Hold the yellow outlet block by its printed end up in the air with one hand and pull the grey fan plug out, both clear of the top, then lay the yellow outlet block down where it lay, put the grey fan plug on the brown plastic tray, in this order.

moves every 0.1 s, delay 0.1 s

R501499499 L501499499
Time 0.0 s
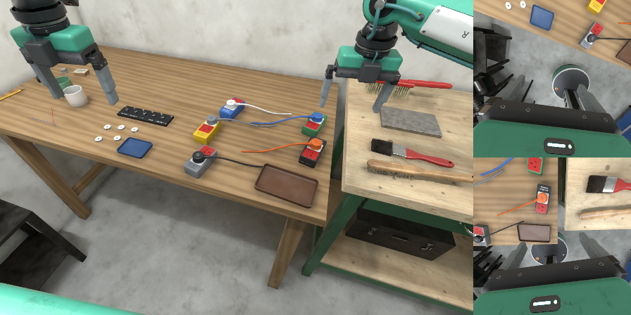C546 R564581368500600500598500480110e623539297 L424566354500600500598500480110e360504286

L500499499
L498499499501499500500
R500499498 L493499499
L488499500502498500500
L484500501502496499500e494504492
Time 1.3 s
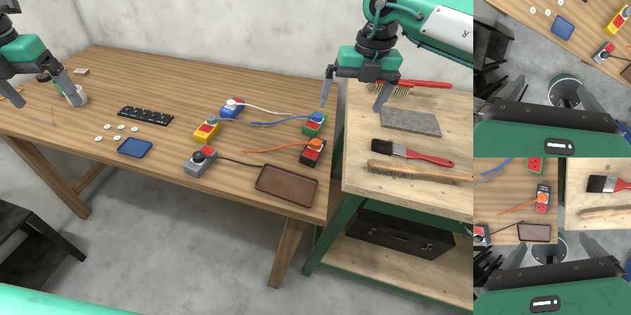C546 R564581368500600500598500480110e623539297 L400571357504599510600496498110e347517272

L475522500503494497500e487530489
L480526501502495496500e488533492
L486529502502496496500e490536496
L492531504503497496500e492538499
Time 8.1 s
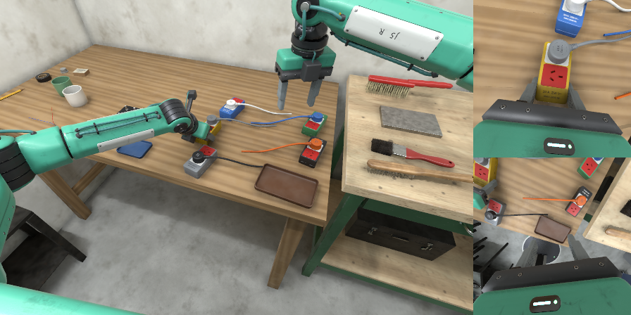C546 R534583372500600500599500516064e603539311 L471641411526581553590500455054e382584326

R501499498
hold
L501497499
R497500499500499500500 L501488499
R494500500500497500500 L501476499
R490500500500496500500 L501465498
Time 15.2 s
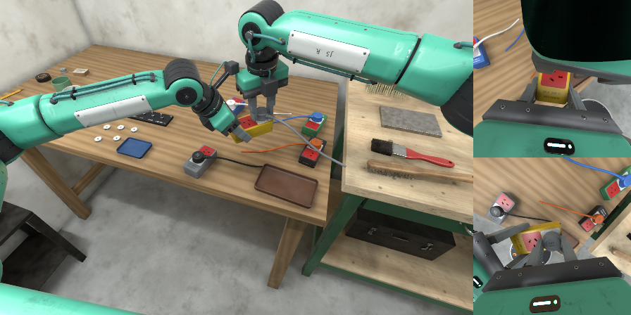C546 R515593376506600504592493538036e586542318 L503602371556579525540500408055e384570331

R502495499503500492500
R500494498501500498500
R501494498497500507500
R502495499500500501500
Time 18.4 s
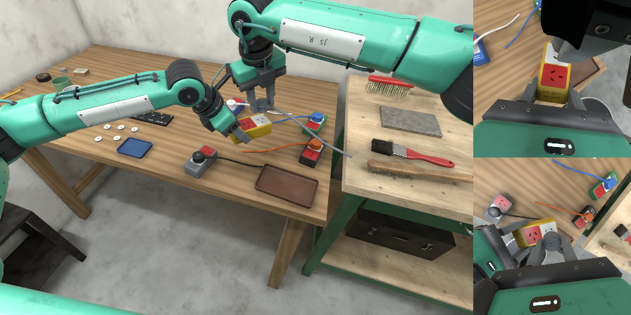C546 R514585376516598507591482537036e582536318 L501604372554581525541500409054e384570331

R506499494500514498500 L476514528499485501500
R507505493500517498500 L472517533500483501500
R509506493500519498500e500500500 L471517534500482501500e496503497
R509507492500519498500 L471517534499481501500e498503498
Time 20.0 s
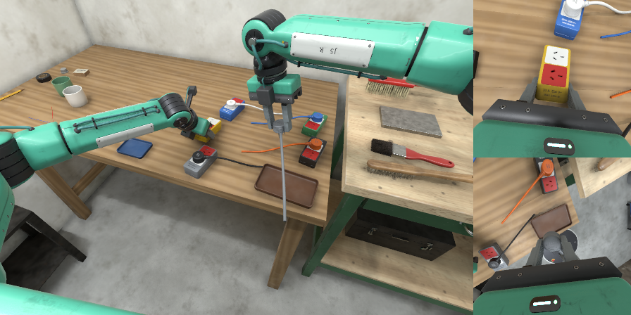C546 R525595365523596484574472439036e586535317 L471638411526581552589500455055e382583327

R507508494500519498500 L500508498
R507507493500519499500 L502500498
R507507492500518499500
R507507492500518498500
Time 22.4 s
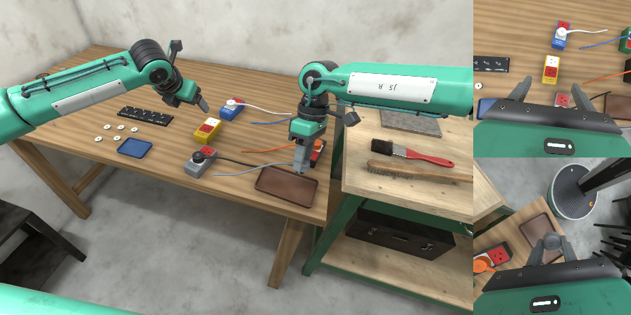C546 R539614351493594467436470429036e610542307 L466603401525584549589500455084e375567325

R500499499
hold
R500500499
R500504499
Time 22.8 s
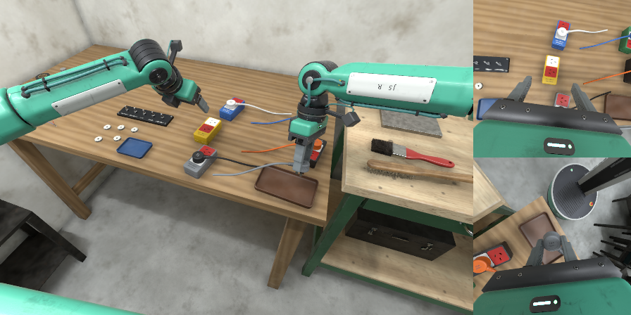C546 R539615351493594467436470430036e610542307 L466603401525584549589500455084e375567325

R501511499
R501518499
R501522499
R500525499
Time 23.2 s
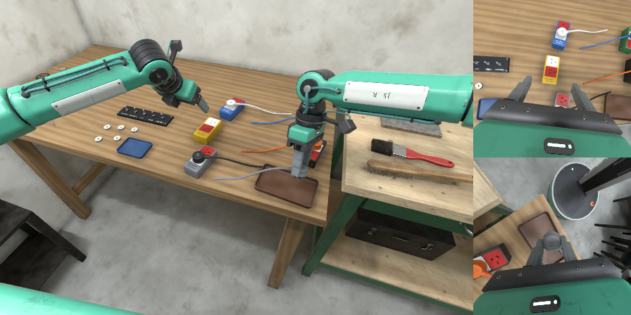C546 R539621351493594466436470430036e609545308 L466603402525584549589500455084e375567325

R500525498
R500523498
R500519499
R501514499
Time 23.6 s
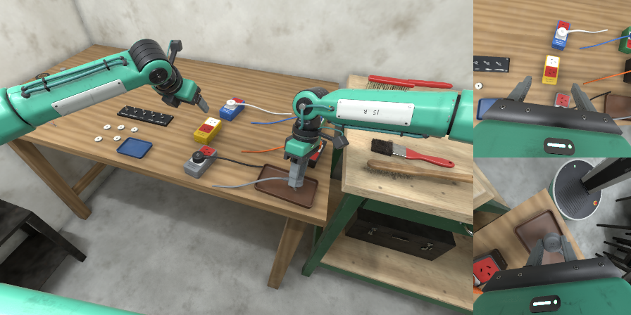C546 R539632351493594466436470430036e608551309 L466603401525584549589500455084e375567325

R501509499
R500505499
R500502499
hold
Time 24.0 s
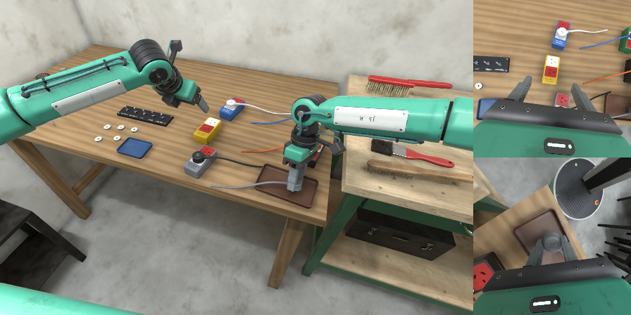C546 R538636351493594467436470429036e608554310 L466603401525584549589500455084e374567325

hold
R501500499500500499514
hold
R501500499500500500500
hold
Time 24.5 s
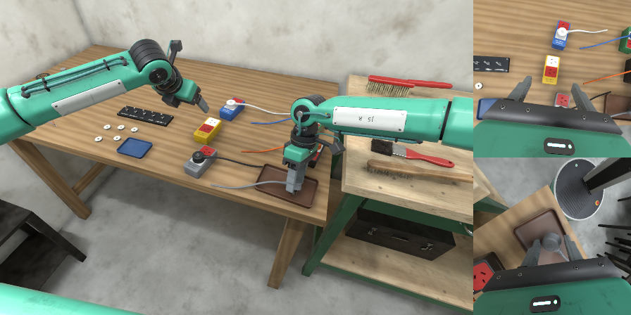C546 R539636351494594466435471430050e608554310 L466603402525584549589500455084e375567325

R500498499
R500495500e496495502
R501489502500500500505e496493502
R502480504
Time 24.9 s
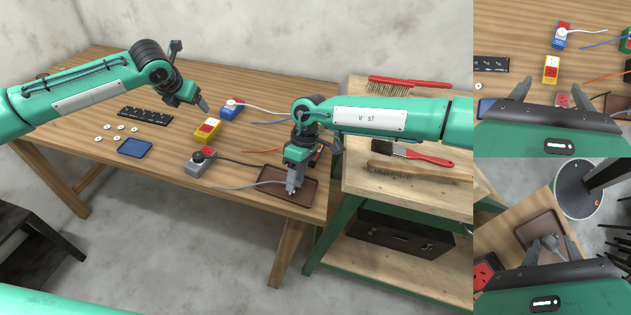C546 R539634352494594466436470430050e607552310 L466602401525584549589500455084e374567325

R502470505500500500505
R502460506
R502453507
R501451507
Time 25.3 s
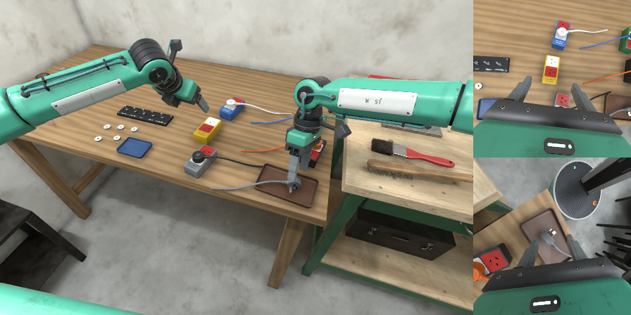C546 R539623354494594466436470430060e607547309 L466602401525584549589500455084e374567325

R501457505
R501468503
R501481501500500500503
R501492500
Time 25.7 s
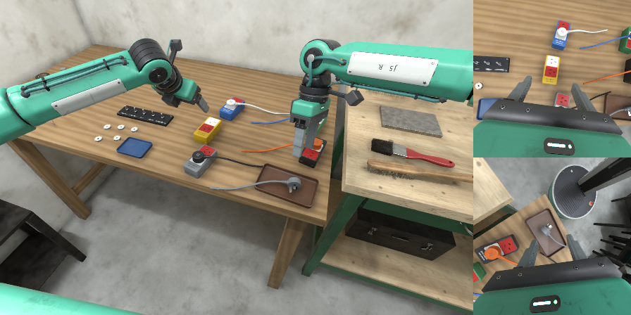C546 R540604357494594466436470430060e607538308 L466602402525584549589500455084e375567325

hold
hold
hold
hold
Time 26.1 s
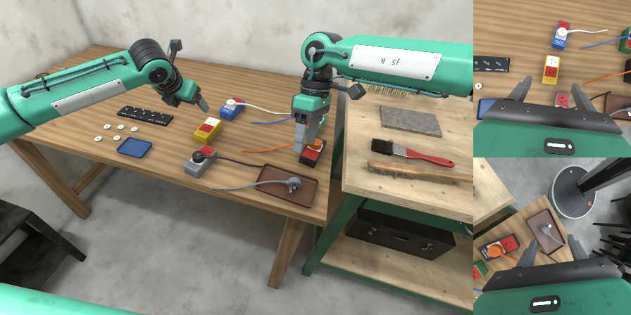C546 R540603357494594466435470430063e607538308 L466602402525584549589500455084e375567325

hold
hold
hold
hold
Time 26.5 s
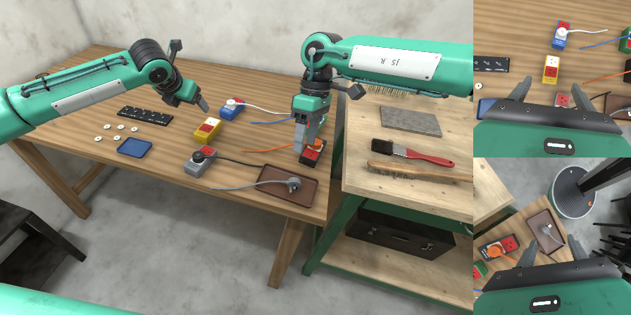C546 R540603357494594466436470430063e607538308 L466602401525584549589500455084e375567325

hold
hold
hold
hold
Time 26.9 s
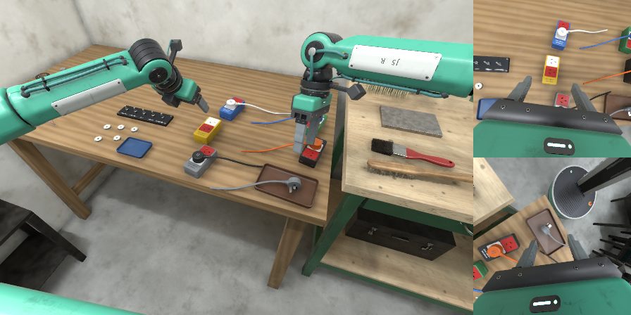C546 R540603357494594466436470430063e607538308 L466602401525584549589500455084e375567325

done
